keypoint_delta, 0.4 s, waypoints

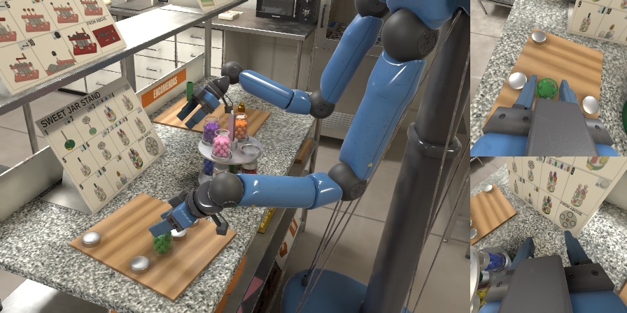R -139 619 1316, -67 64 -37, -48 0 88, 62. L -151 679 840, -70 67 26, 36 1 93, 47. Base. Camera 1623, 2 50 87, 100 -4 0

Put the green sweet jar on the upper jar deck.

R500500500 L500494500493500483506500517
